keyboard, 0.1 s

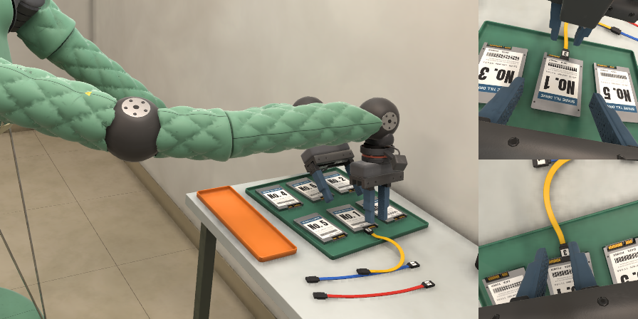R 355 622 1114, 13 97 -23, -86 0 -51, 26. L 300 622 1205, 41 61 -68, -86 0 -52, 82. Camera 671, 4 42 91, 100 -10 0

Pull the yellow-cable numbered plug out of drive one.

R> a1 f1 s1 L> a1 f1 s1
